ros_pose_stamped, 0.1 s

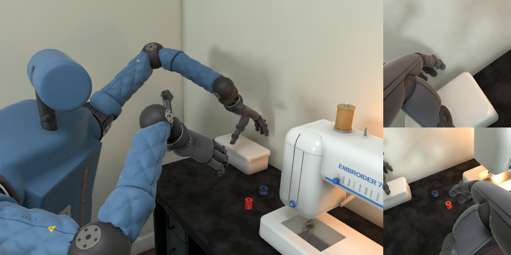R 505 109 208, -25 65 -72, 97 14 -21, 96, tips 17 -26 116, 31 119 115, 6 120 116, -19 120 113. L 622 445 124, 1 0 -100, -71 -71 0, 96, tips 17 24 117, 30 -117 117, 6 -118 118, -19 -118 115. Camera 684 -707 628, -21 90 -38, 97 23 -1
right_pose: {position: {x: 0.5049, y: 0.1085, z: 0.2084}, orientation: {x: -0.635, y: -0.675, z: -0.160, w: 0.339}}
right_gripper: {position: 0.0960}
right_thumb: {thumb_x: 0.0170, thumb_y: -0.0260, thumb_z: 0.1156}
right_index: {index_x: 0.0306, index_y: 0.1193, index_z: 0.1146}
right_middle: {middle_x: 0.0056, middle_y: 0.1205, middle_z: 0.1163}
right_ring: {ring_x: -0.0194, ring_y: 0.1203, ring_z: 0.1126}
left_pose: {position: {x: 0.6223, y: 0.4448, z: 0.1237}, orientation: {x: -0.924, y: 0.383, z: -0.003, w: 0.002}}
left_gripper: {position: 0.0960}
left_thumb: {thumb_x: 0.0169, thumb_y: 0.0242, thumb_z: 0.1166}
left_index: {index_x: 0.0303, index_y: -0.1174, index_z: 0.1171}
left_middle: {middle_x: 0.0056, middle_y: -0.1178, middle_z: 0.1181}
left_ring: {ring_x: -0.0191, ring_y: -0.1183, ring_z: 0.1148}

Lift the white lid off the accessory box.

right_pose: {position: {x: 0.5063, y: 0.1084, z: 0.2068}, orientation: {x: -0.636, y: -0.674, z: -0.160, w: 0.340}}
right_thumb: {thumb_x: 0.0170, thumb_y: -0.0273, thumb_z: 0.1149}
right_index: {index_x: 0.0302, index_y: 0.1193, index_z: 0.1146}
right_middle: {middle_x: 0.0056, middle_y: 0.1209, middle_z: 0.1161}
right_ring: {ring_x: -0.0199, ring_y: 0.1202, ring_z: 0.1127}
left_pose: {position: {x: 0.6250, y: 0.4477, z: 0.1171}, orientation: {x: -0.924, y: 0.383, z: -0.001, w: 0.001}}
left_thumb: {thumb_x: 0.0170, thumb_y: 0.0245, thumb_z: 0.1162}
left_index: {index_x: 0.0302, index_y: -0.1176, index_z: 0.1170}
left_middle: {middle_x: 0.0056, middle_y: -0.1177, middle_z: 0.1181}
left_ring: {ring_x: -0.0194, ring_y: -0.1182, ring_z: 0.1141}
